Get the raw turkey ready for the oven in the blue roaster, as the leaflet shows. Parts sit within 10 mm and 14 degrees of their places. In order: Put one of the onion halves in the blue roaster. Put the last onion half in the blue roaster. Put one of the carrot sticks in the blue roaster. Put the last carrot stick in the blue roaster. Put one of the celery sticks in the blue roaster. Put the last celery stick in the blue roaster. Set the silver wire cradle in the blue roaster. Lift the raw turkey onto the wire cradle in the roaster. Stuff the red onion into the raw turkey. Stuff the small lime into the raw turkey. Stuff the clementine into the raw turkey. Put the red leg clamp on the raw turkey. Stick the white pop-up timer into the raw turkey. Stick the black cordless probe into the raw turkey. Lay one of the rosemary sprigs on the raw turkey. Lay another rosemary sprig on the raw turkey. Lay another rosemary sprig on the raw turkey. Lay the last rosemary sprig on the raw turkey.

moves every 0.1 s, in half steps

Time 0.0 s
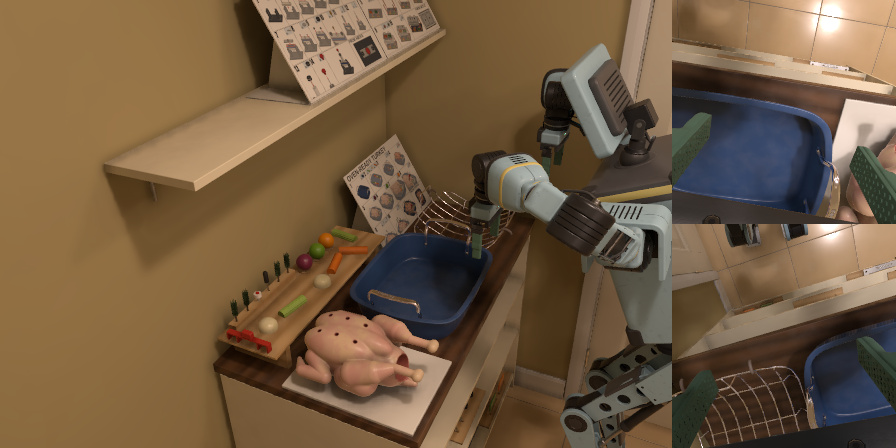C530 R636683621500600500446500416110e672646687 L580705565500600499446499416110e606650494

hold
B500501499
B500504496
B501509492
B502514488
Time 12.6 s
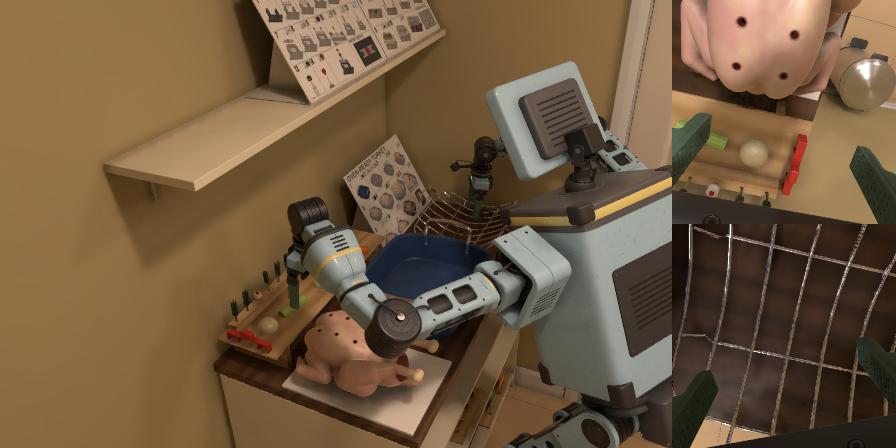C530 R596746689487599504509498600110e678677668 L469711534491599505452500412110e515695479

R498538552499538502500
R498536552499536502500
R499534547499534502500
R498530542500530503500
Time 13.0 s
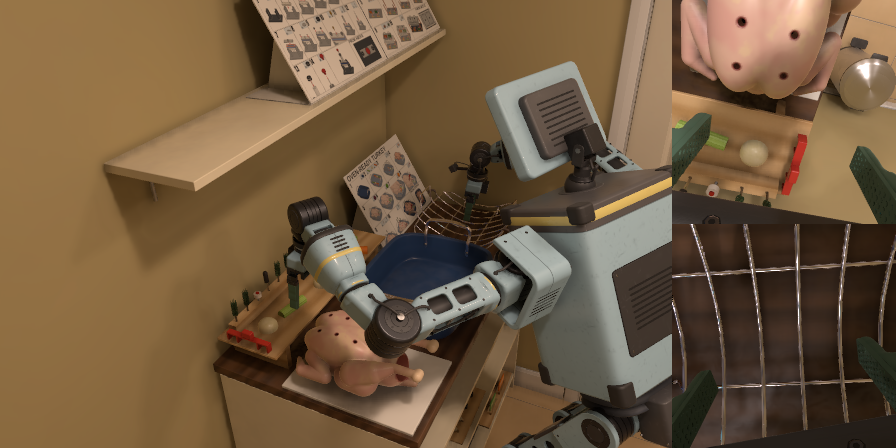C530 R596754700487599505536500593110e673683669 L469711534491599505452500412110e515695479

R498522532500522503500
R498514519500514500500
R500506510500508500500
R500502503
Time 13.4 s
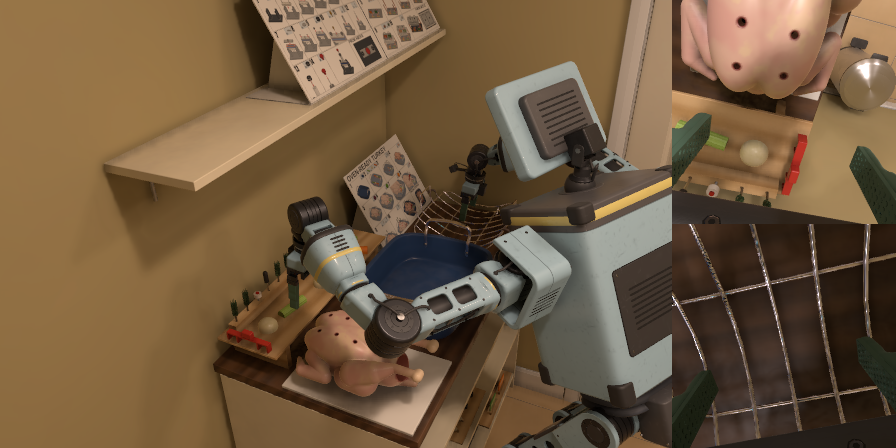C530 R595757705487599507547500588110e671686669 L469711534491599505452500412110e515695479

hold
hold
R500502500 L500506513501498498500
R500502503 L500512526500494497494
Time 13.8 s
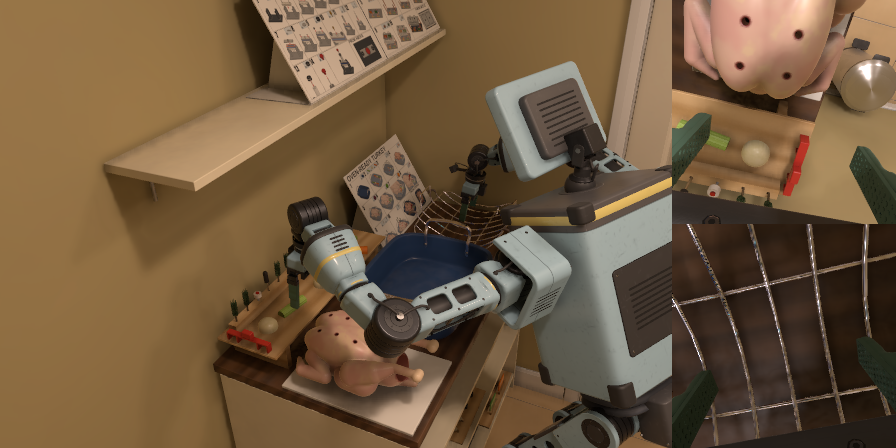C530 R595757705487599507547500588110e671686669 L469712535491599505453500412110e514695479

L500518546500490497500
L502524562500486497493
R500502500 L503532581500484497500
L501538590498482496494
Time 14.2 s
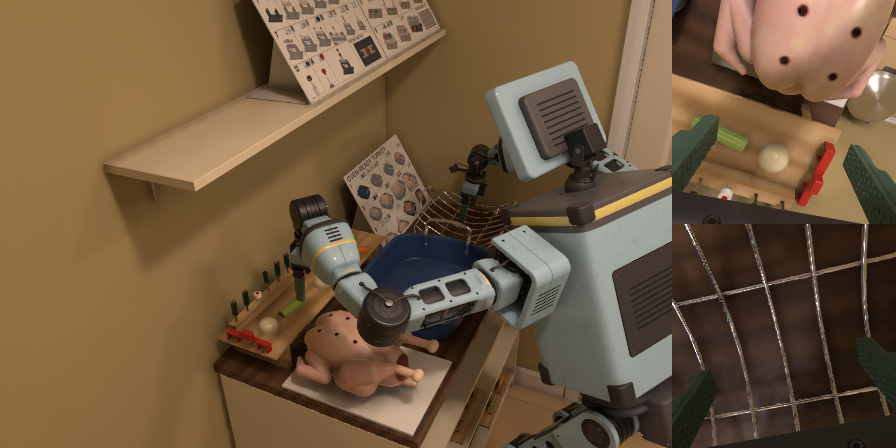C530 R595758705487599507547500588110e671687669 L469718551493600503463501407093e511694486

L502538595498480496500
L501538597500480497494
L502538595500480497500
L502540595500480497495
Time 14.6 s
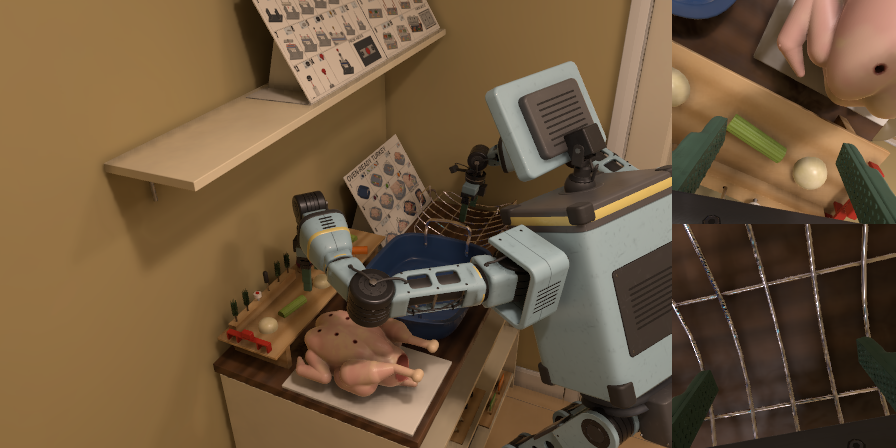C530 R595758705487599507547500588110e671687669 L469726571495600501477500403082e505693501

L502538595500480497500
L502538595501482496494e489498580
L502538595501482496500
L503536594500480497494
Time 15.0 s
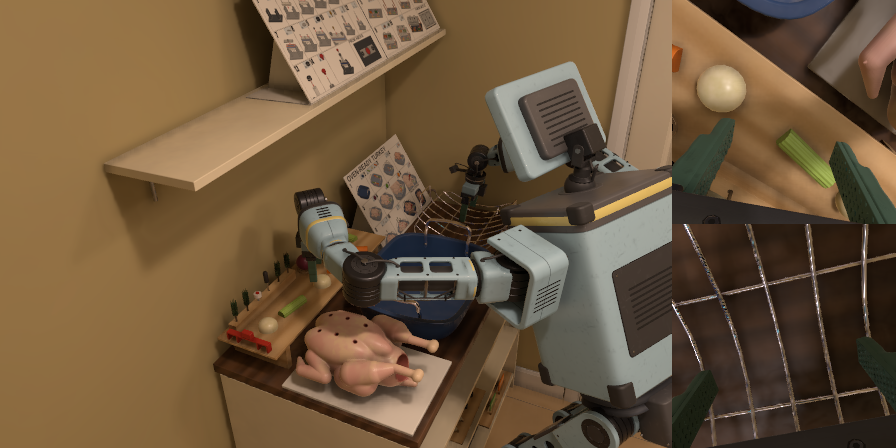C530 R595758705487599507547500588110e671687669 L470734592498600501492500400070e502693519

L503534584500482497500
L500530571500486497500
L499522553500490500500
L501514534500492500500
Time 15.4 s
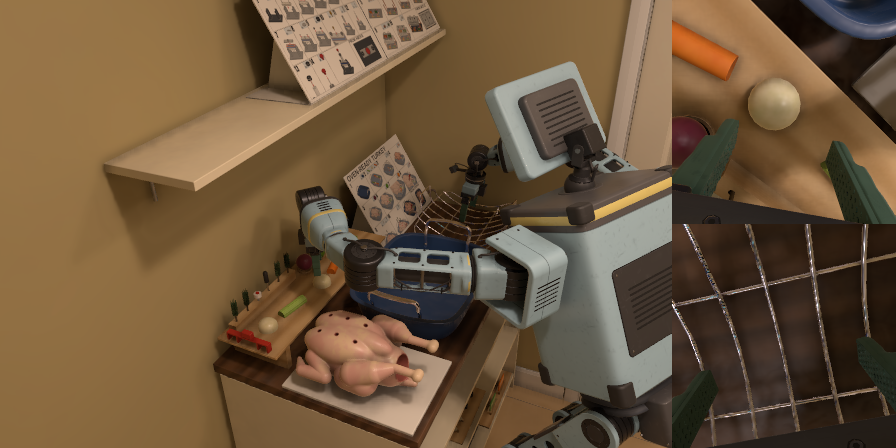C530 R595758705487599507547500588110e671687669 L470740606500600500502500400070e503694535

L501506516
hold
hold
L500508500
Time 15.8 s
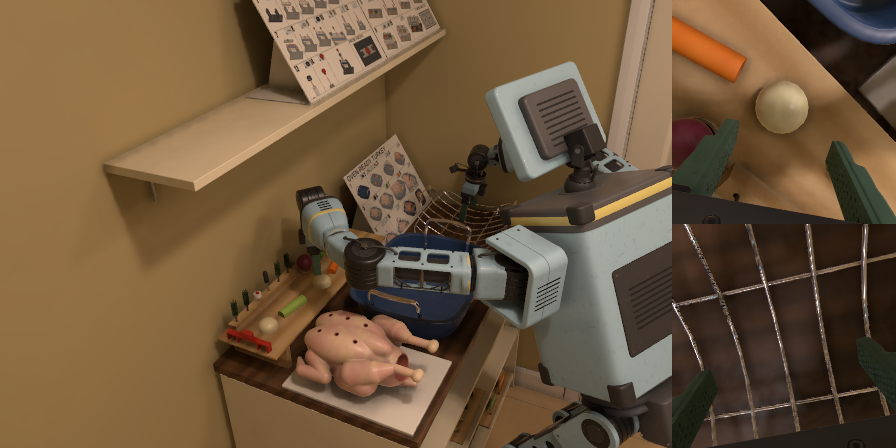C530 R595758705487599507547500588110e671687669 L470741607500600500503500400070e503695537

L503520502
L503534502
L503544502
L503548502
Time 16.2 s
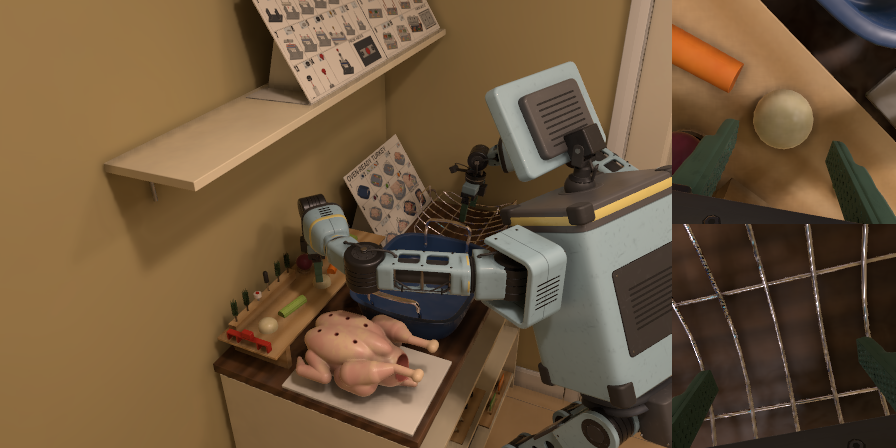C530 R595758705487599507547500588110e671687669 L471749607500600500503500400070e503697537

L503548502
L502538501
L500526500
L498512499
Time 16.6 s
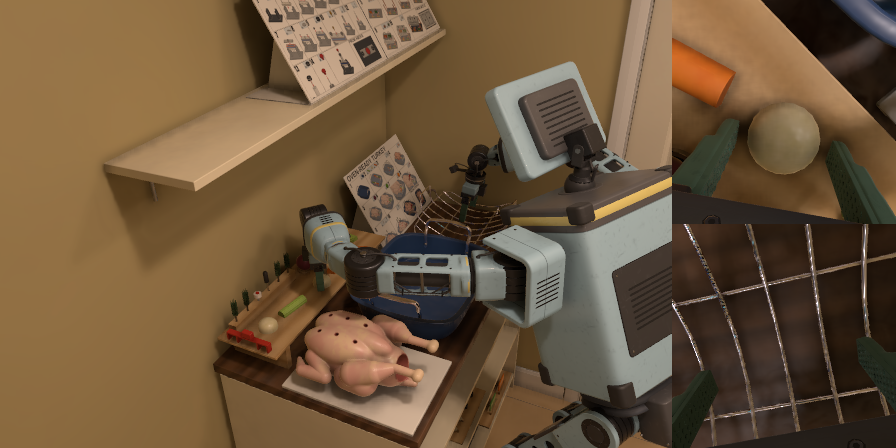C530 R595758705487599507547500588110e671687669 L471756608500600500503500400070e503701537

hold
hold
L500500500500500500497
hold
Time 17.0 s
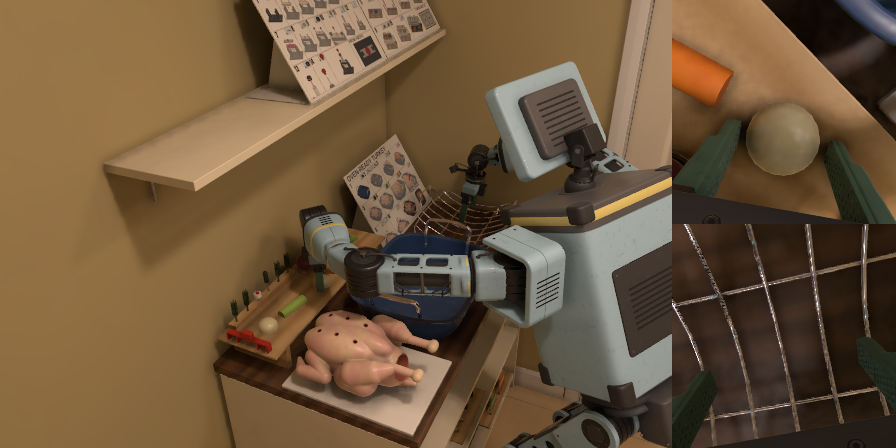C530 R595758705487599507547500588110e671687669 L471756607500600500503500400067e503701537

L500500500500500500497
hold
L500500500500500500497
hold
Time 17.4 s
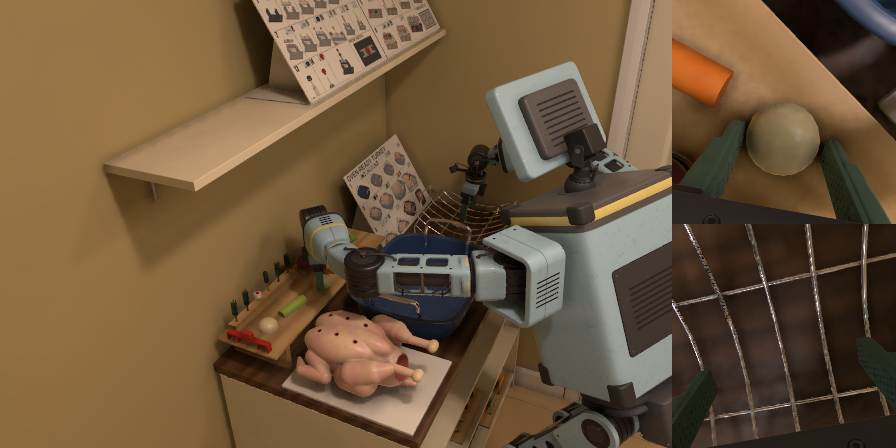C530 R595758705487599507547500588110e671687669 L471756607500600500503500400061e503701537

L500500500500500500497
hold
L500500500500500500497
hold
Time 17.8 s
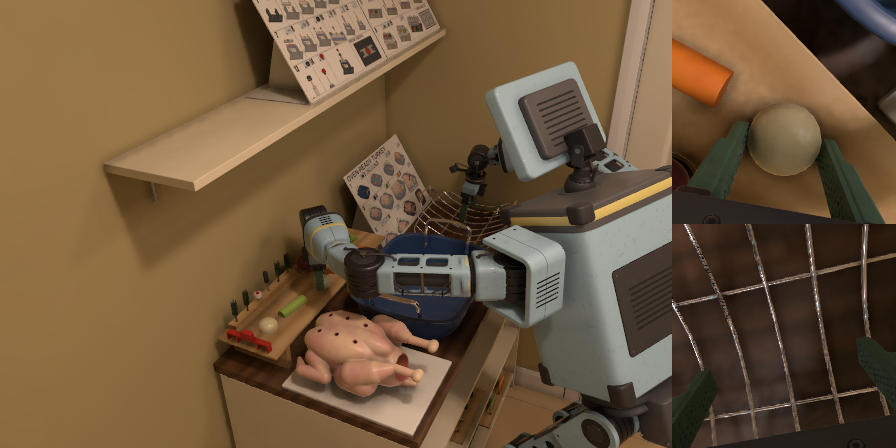C530 R595758705487599507547500588110e671687669 L471756607500600500503500400055e503701537

L500500500500500500497
hold
L500500500500500500497
hold
L500498500
L500490500
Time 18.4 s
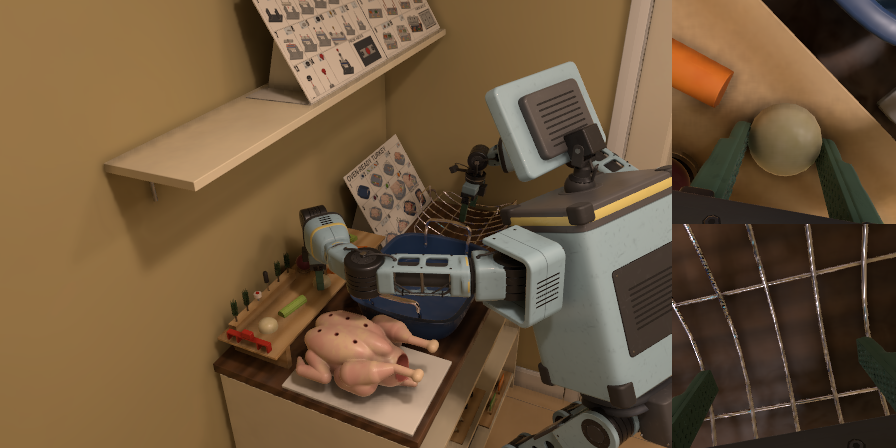C530 R595758705487599507547500588110e671687669 L471756607500600500503500400052e503701537

L500478500
L502466501
L502460501
L500464500
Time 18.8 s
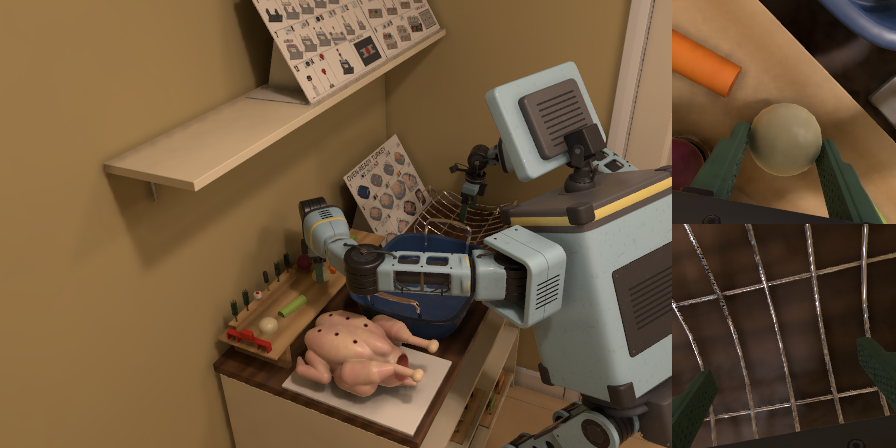C530 R595758705487599507547500588110e671687669 L471748608500600500503500400052e503698537

L500474500
L500486500
hold
hold
L509490505500502500500
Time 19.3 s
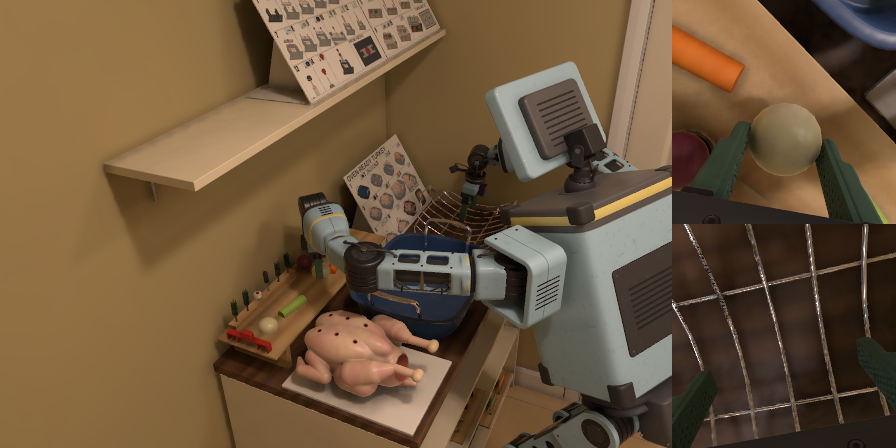C530 R595758705487599507547500588110e671687669 L471746607500600500503500400052e503697537

L519482508500506500500
L540472514500512500500
L558470517500518500500e500484497
L576474526500524500500e501484506
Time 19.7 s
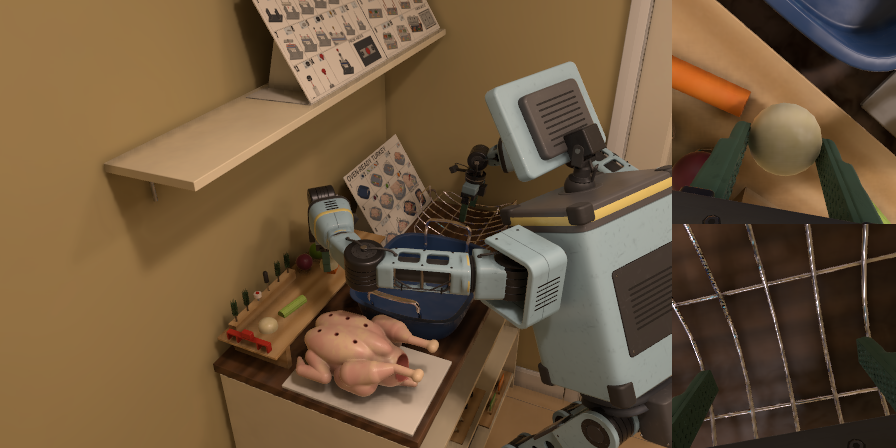C530 R595758705487599507547500588110e671687669 L479741610500600500494500400052e503695537

L589484532500526500500
L598492533500528500500
L598498533500530497500
L597510532500530497500
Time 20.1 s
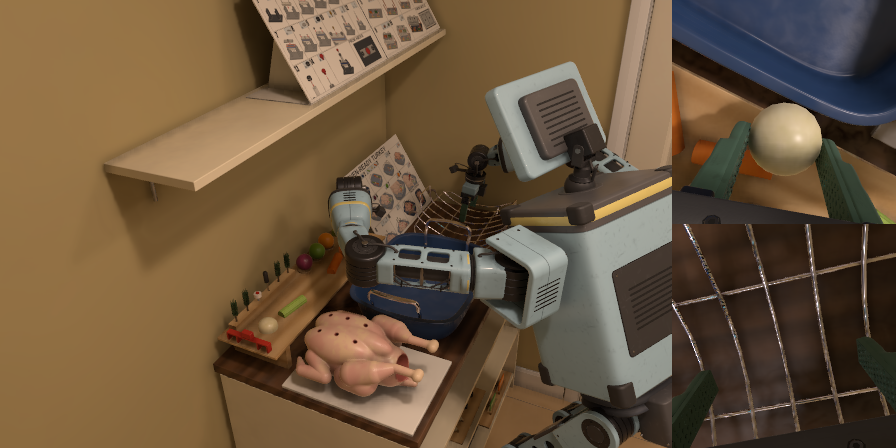C530 R595758705487599507547500588110e671687669 L499739617500600500474500404052e504694540

L592524531500528500500
L580546527500524500500
L567568522500518500500
R498500499 L549586515500512500500e506530518
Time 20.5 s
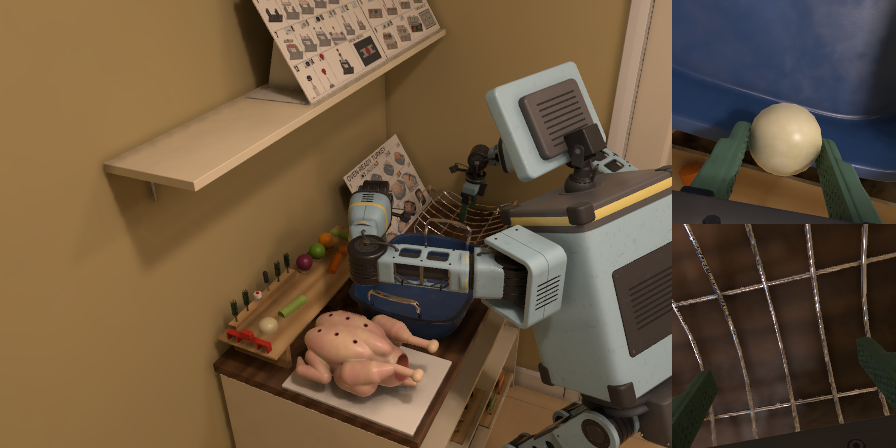C530 R595758705487599507547500588110e671687669 L516748623499600500457500410052e505699546

L533592510501508498500
L519582508501506498500
L514574505
L508562503500502500500
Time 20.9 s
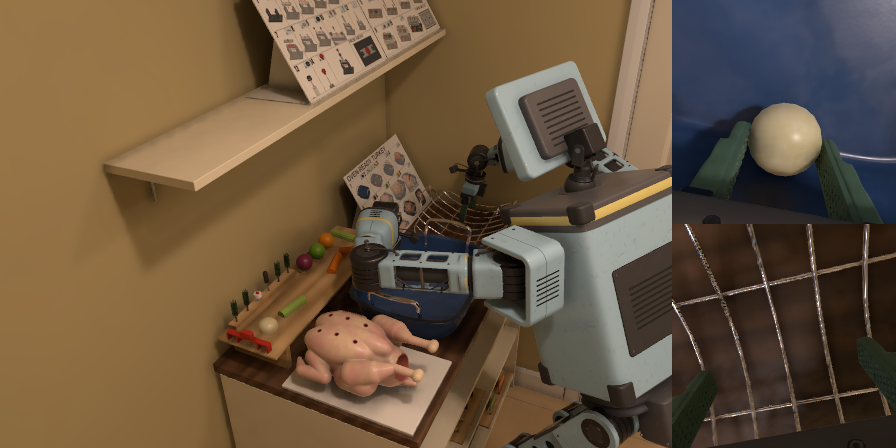C530 R595758705487599507547500588110e671687669 L522766625500600500453500412052e507706549

L504556501
L500544500
L500532500
L500516500
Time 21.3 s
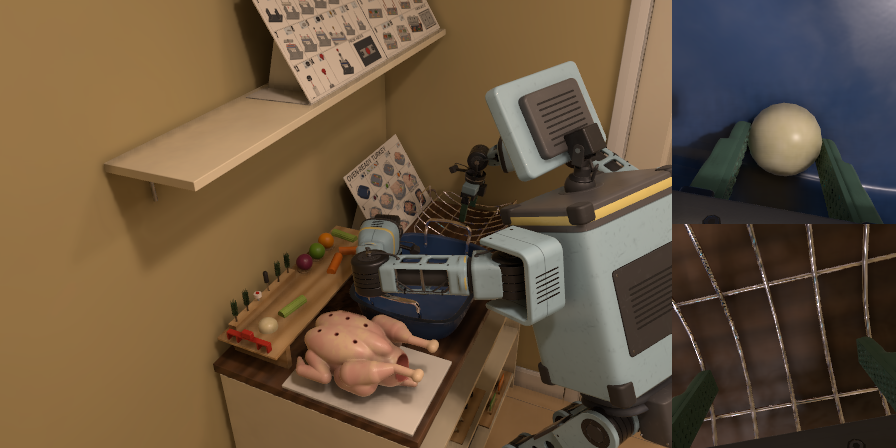C530 R595758705487599507547500588110e671687669 L522776625500600500452500412052e508710550

L500506500500500500520
hold
L500502500
hold
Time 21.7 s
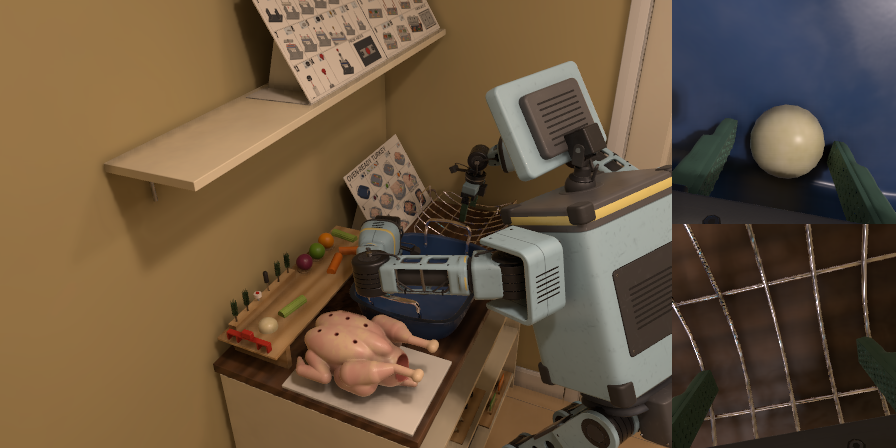C530 R595758705487599507547500588110e671687669 L522776625500600500452500412072e508710550

hold
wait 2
L498486499
L498468499
L497442498
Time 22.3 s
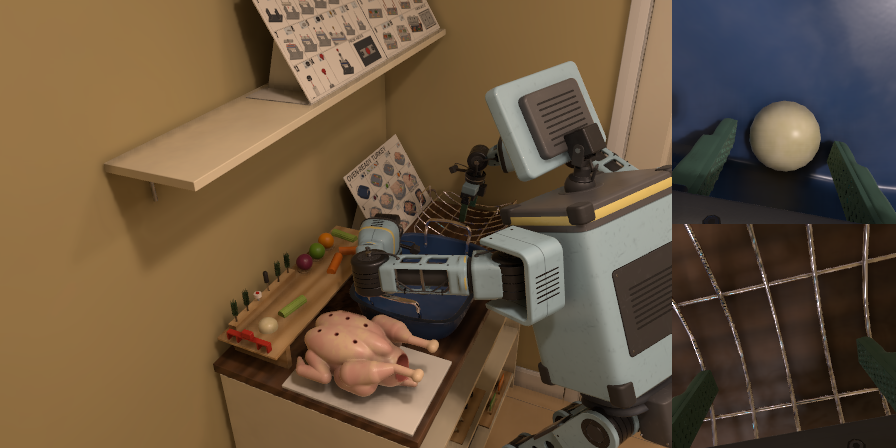C530 R595758705487599507547500588110e671687669 L522773625500600500452500412072e507709549

L492424494500498500500
L483408486500496500500
L470404477500494500500e488452473
L457406467500492500500
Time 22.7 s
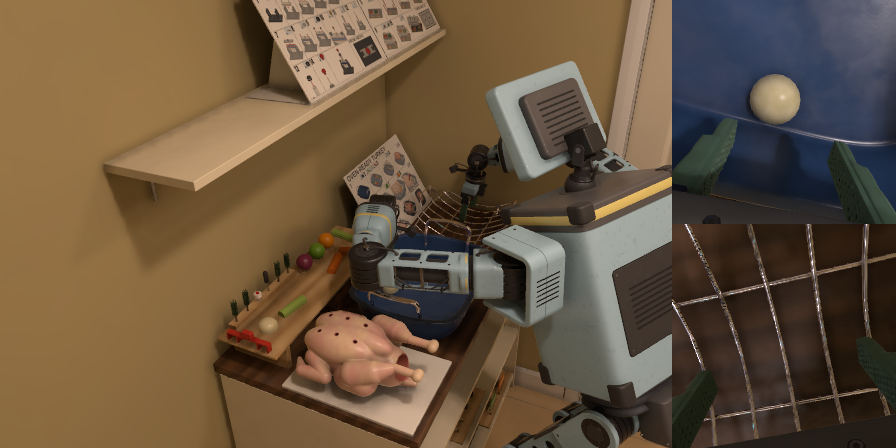C530 R595758705487599507547500588110e671687669 L518755622500600500455500411072e505701545

L448412459500492500500
L436432452498490499500
L423454443498486499500
L415478436500486500500
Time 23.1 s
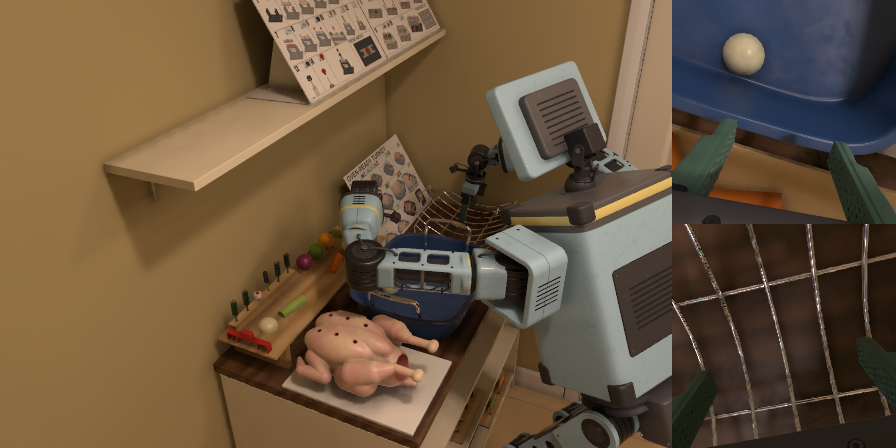C530 R595758705487599507547500588110e671687669 L507741613500600500460500408072e503695535

L412492434500486500500
L412502431499484502500
L412502431499484502500
L412502434500484500500
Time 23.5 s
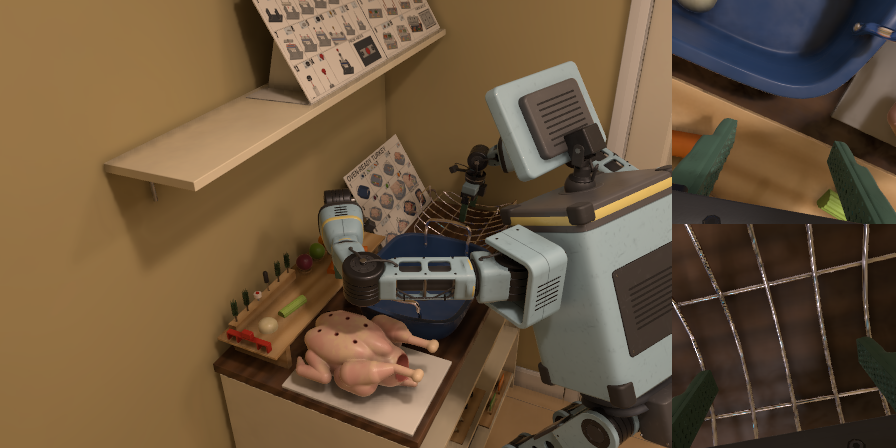C530 R595758705487599507547500588110e671687669 L486739597500600500473500404072e502696522

L412502434500484500500
L412504434499486502500e503494464
L410504433499486502500
L410502433502484501500
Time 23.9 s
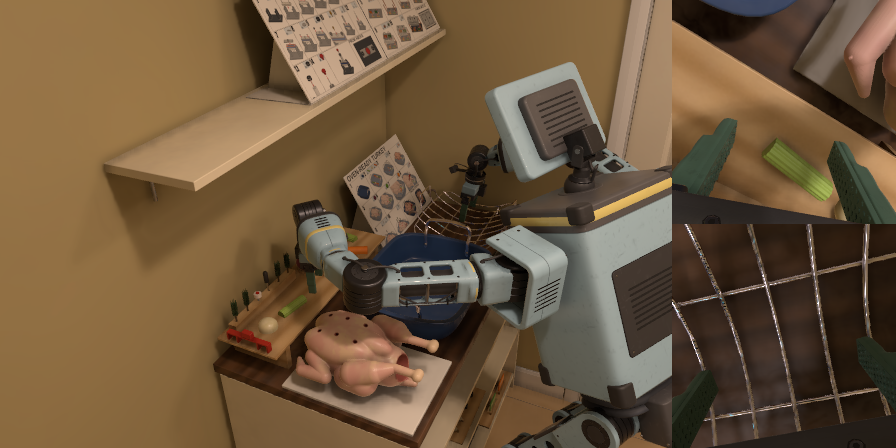C530 R595758705487599507547500588110e671687669 L467740583500600500483500401072e502695515

L413502432502484501500
L412504431499484502500
L412502434499484502500
L421502441499486502500
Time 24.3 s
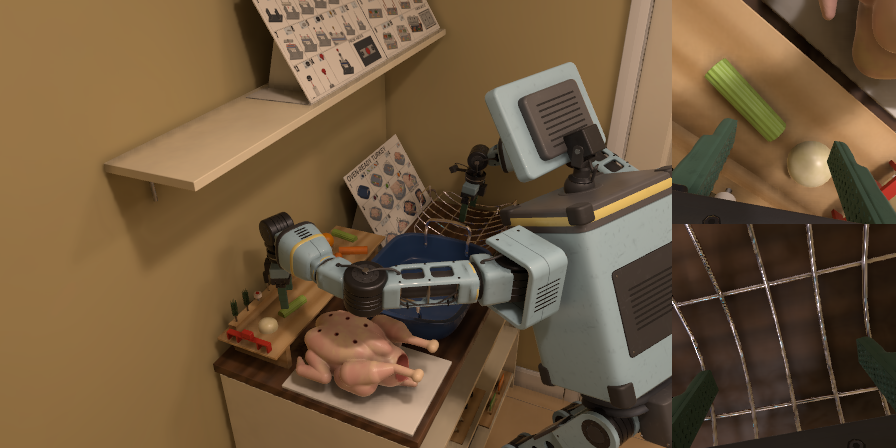C530 R595758705487599507547500588110e671687669 L448740568501600500496500400072e502695514

L431502449499488502497
L448500462499492502500
L466500476499496502500
L483500489
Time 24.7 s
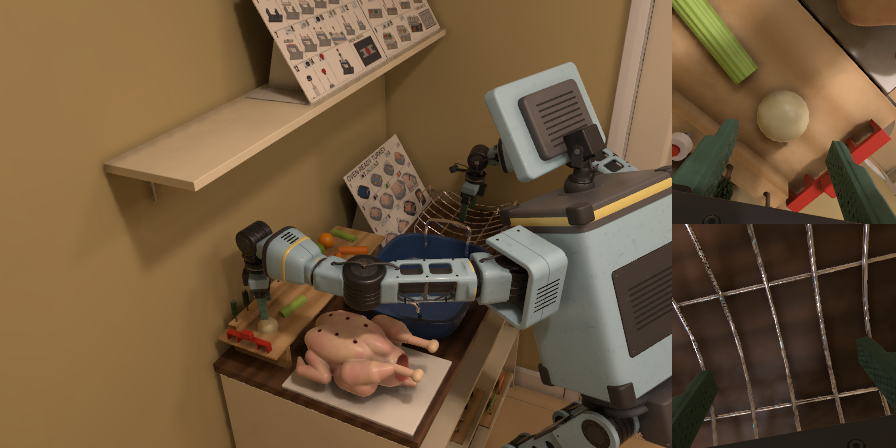C530 R595758705487599507547500588110e671687669 L437741559501600500502500400069e502695520

hold
hold
L500500500500498500500
hold
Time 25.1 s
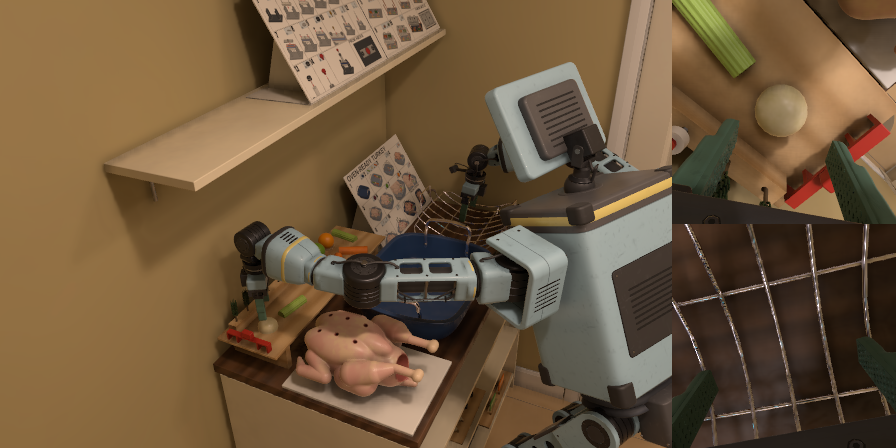C530 R595758705487599507547500588110e671687669 L436741559500600500502500400069e502695520

hold
hold
L502508501
L500520503
L499534502
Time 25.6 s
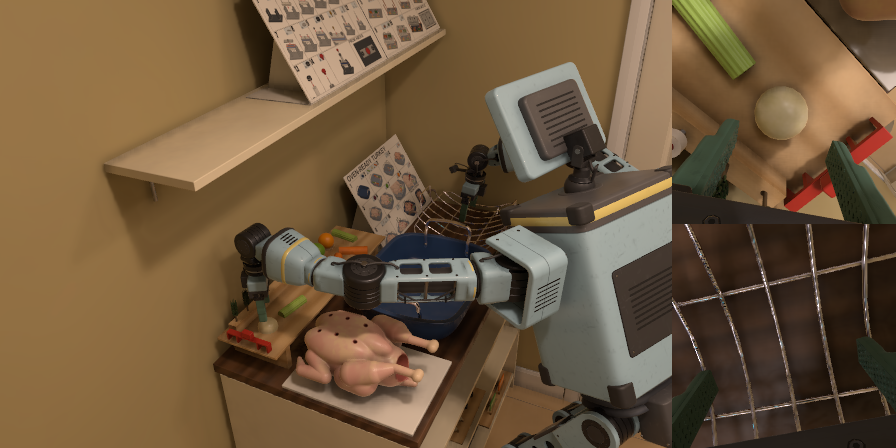C530 R595758705487599507547500588110e671687669 L436743559500600500503500400069e502695520

L500544503
L500550503
L499546502
L500536500
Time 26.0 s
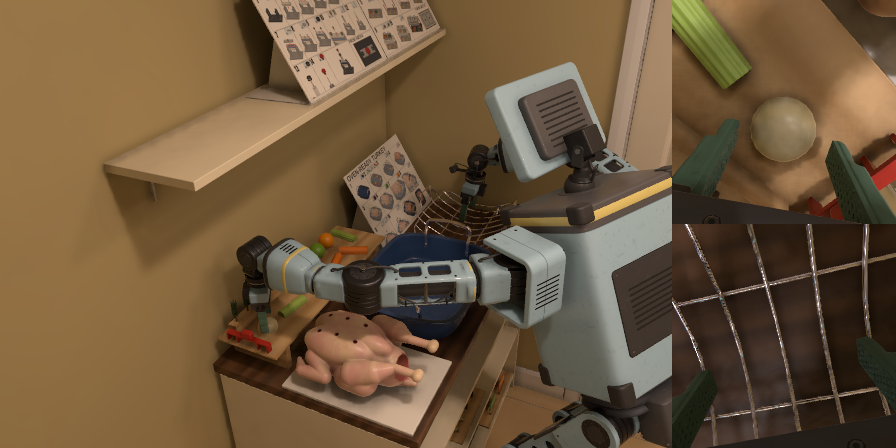C530 R595758705487599507547500588110e671687669 L436753560500600500503500400069e502699520

L500524500
L500512500
L500504500
hold
L500500500500500500497
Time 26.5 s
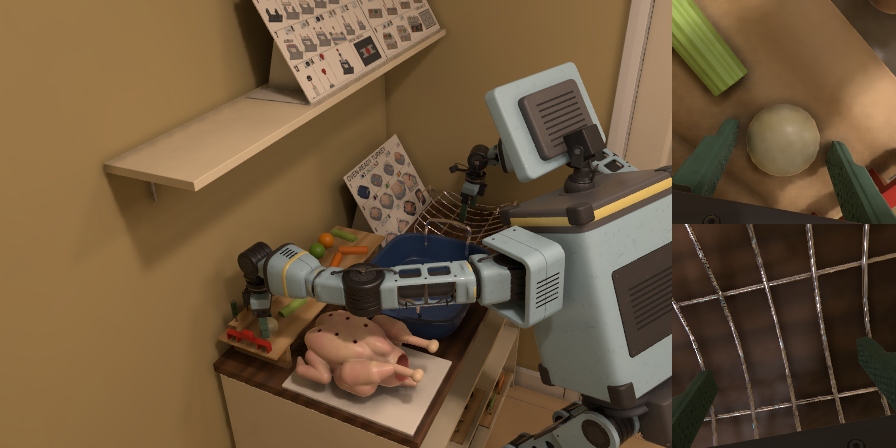C530 R595758705487599507547500588110e671687669 L436756560500600500503500400069e502700520

hold
L500500500
L500500500500500500497
hold
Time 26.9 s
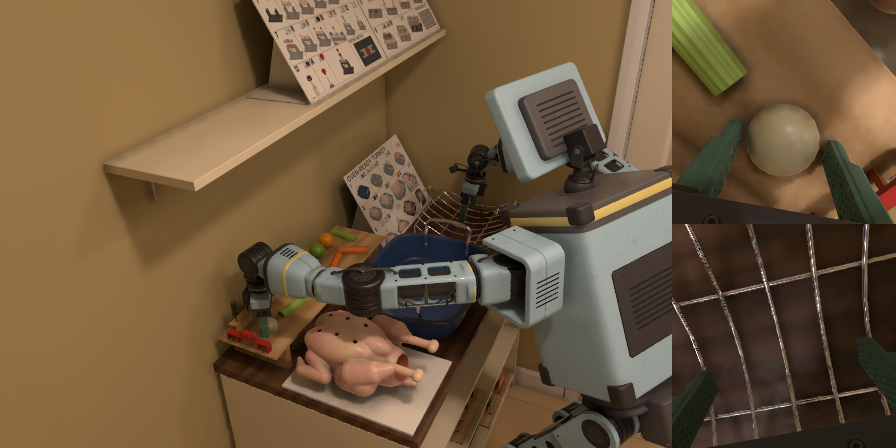C530 R595758705487599507547500588110e671687669 L436756560500600500503500400063e502700520

L500500500500500500497
hold
L500500500500500500497
hold
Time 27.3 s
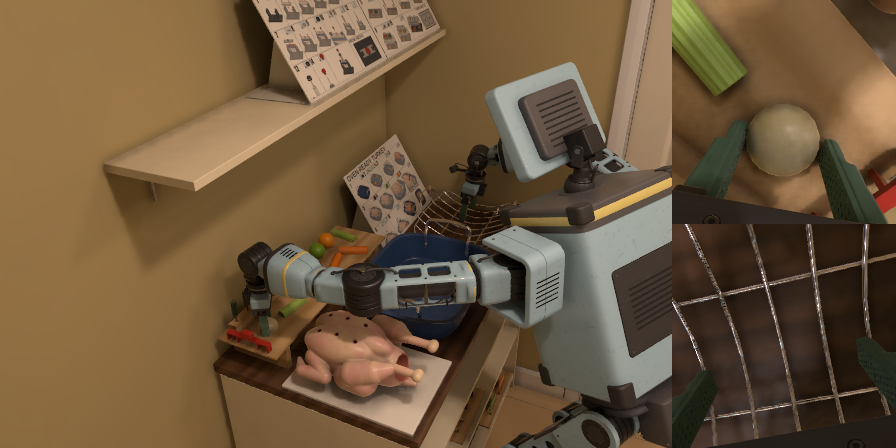C530 R595758705487599507547500588110e671687669 L436756560500600500503500400057e502700520

L500500500500500500497
hold
L500500500500500500497
hold
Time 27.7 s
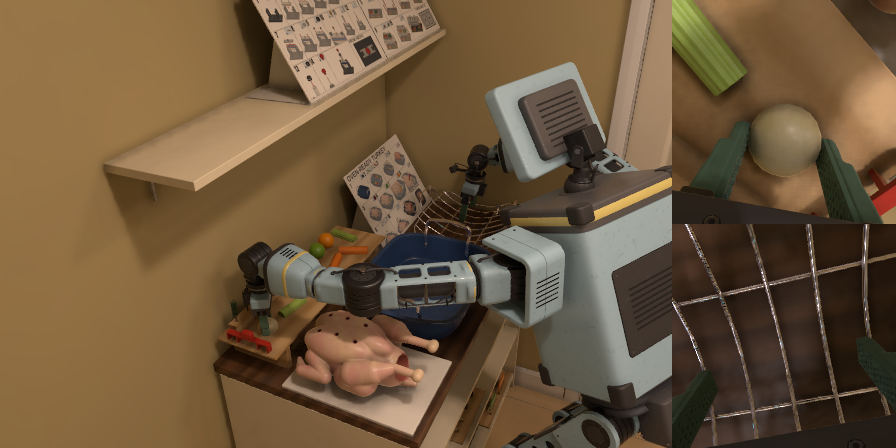C530 R595758705487599507547500588110e671687669 L436756560500600500503500400053e502700520

L500500500500500500497
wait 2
L500498500
L500490500
L500480500
L500468500
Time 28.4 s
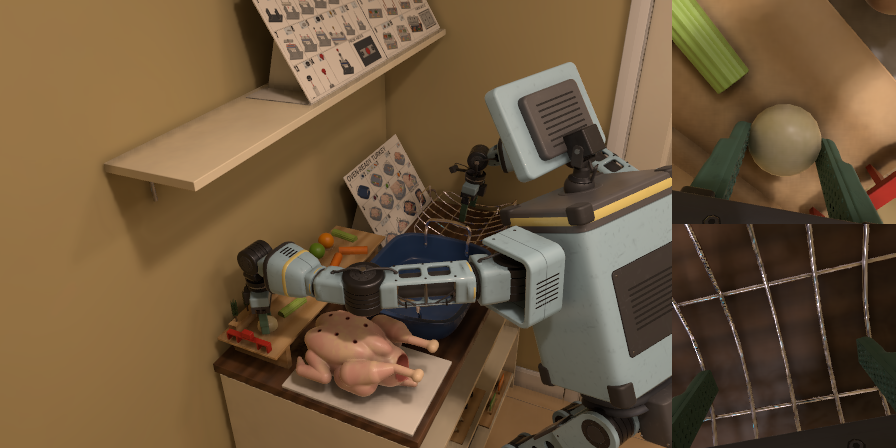C530 R595758705487599507547500588110e671687669 L436754560500600500503500400052e502700520

L500460500
L500462500
L500474500
L500486500
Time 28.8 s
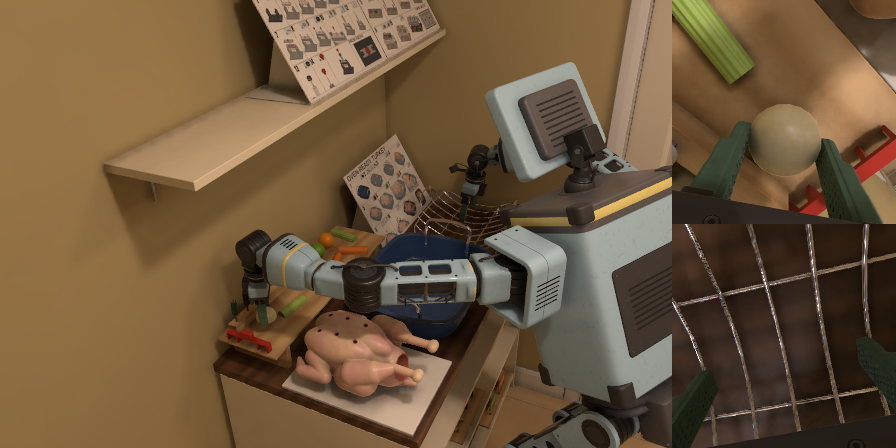C530 R595758705487599507547500588110e671687669 L436746560500600500503500400052e502697520

hold
hold
hold
L510490503500502500500
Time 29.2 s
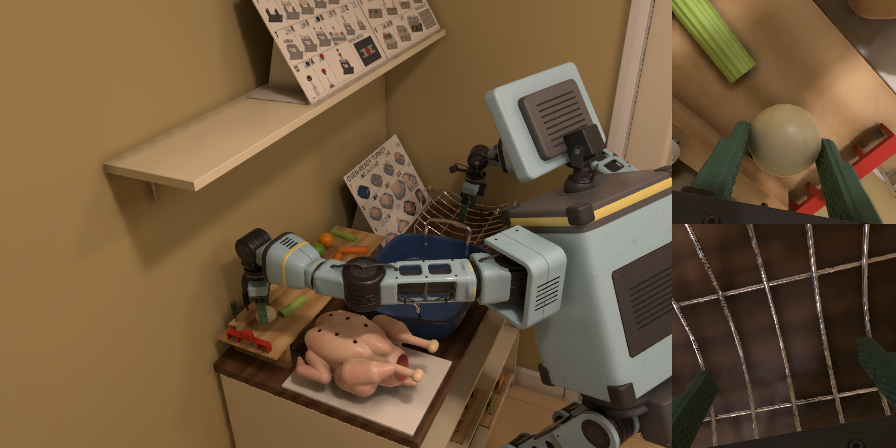C530 R595758705487599507547500588110e671687669 L436746560500600500503500400052e502697520

L522480507
L541464512500504500500e504482460
Re497492498 L556452519500506500500e507482455
L574450522500510500500
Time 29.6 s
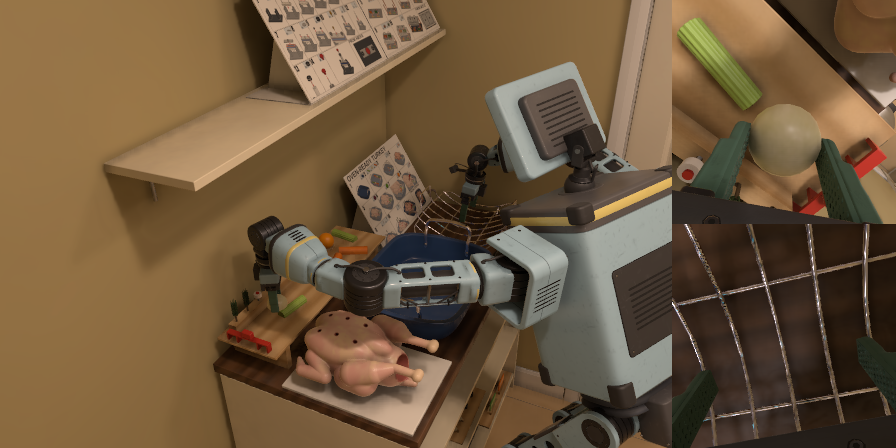C530 R595758705487599507547500588110e671686669 L446737563499600500499500400052e503694513

L589454526501510498500
L599466529501512498500
L602476532501512498500
L604490533500512497500
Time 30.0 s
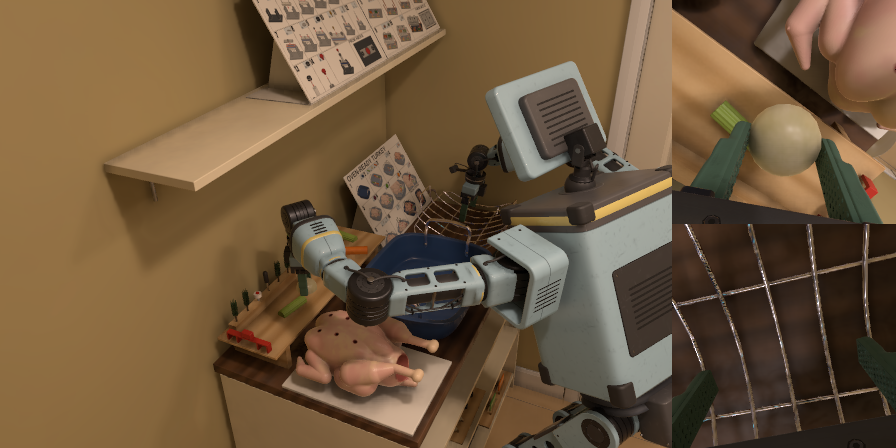C530 R595758705487599507547500588110e671686668 L467731569499600500490500400052e504694504

L607498532500512497500
L607500532500512497500
L607498532500512497500
L607500532500514497500
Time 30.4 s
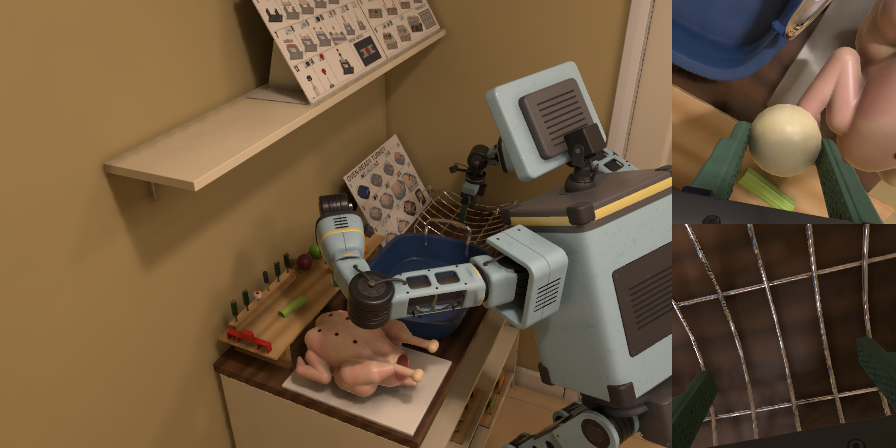C530 R595758705487599507547500588110e671686668 L489731576500600500482500402052e505694502

L607500532498514499500e496494512
L607500535501512498500e495490526
L607500535501512498500
L607500532500512497500
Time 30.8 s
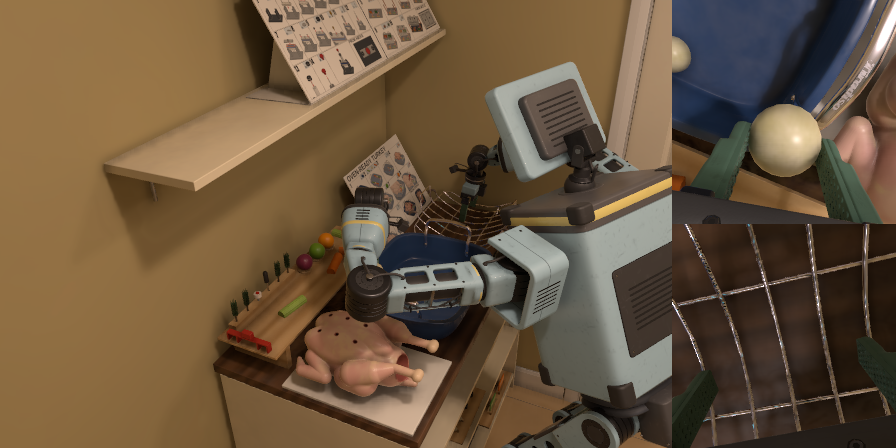C530 R595758705487599507547500588110e671686668 L512731583499600500472500404052e504693506

L607500532500512497500
L605500534498512499500
L607500532500514500500e496488570
L605506531501512498500e499488570
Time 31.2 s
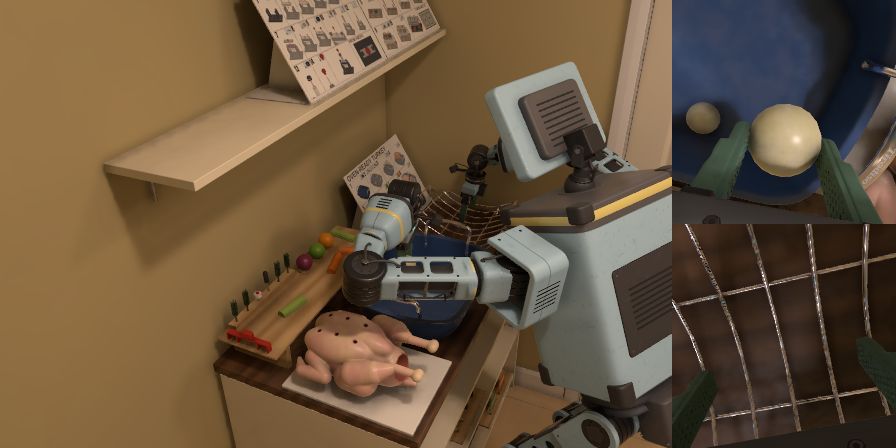C530 R595758705487599507547500588110e671686668 L534731589499600500463500407052e502692519

L602514532500512497500e501492577
R500500500 L596534529500510497500
L587554528500510500500
L574572522500508500500
